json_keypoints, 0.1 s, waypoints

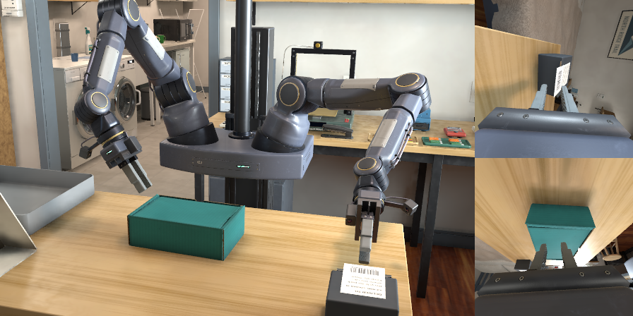R 533 -98 132, 3 57 -82, -99 -7 -8, 28. L 653 431 88, 90 0 -43, 43 1 90, 28. Base. Camera 1635 426 549, -93 -25 -28, -26 97 1
{"right": {"points": [529.5, -166.8, 230.6, 556.6, -96.4, 134.3, 509.0, -99.6, 130.4]}, "left": {"points": [544.8, 430.6, 138.9, 663.5, 431.0, 109.4, 643.2, 430.7, 66.2]}, "base": [0.0, 0.0, 0.000]}

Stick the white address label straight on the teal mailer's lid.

{"right": {"points": [534.6, -168.2, 234.3, 561.3, -99.2, 136.8, 513.5, -97.6, 136.5]}, "left": {"points": [548.6, 429.2, 136.8, 667.3, 429.4, 107.2, 646.9, 429.3, 64.0]}, "base": [0.7, 0.4, -0.001]}
